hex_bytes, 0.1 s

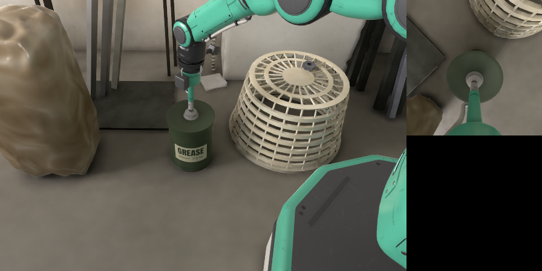R -32 608 661, -3 100 3, 80 4 -61, 0. Camera 796, 1 73 69, 100 -1 0

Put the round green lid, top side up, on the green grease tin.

80180281F800800800FFF
